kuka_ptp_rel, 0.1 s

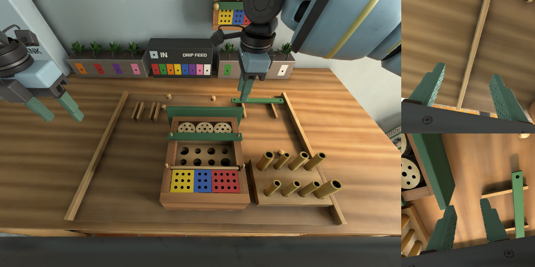R joints 127 25 -88 84 97 -96 -30, 561 -118 147, 0 0 -100, 100 -1 0, 33. L joints 145 63 -104 113 104 -93 49, 455 319 165, 1 -1 -100, -1 -100 1, 61. Torso joints 382. Base. Head 0 53. Camera 197 0 436, 60 0 -80, 0 -100 0

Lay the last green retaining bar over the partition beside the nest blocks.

R: PTP_REL {A1 -0.42, A2 -0.08, A3 0.02, A4 -4.29, A5 -0.83, A6 -0.16, A7 -4.26}
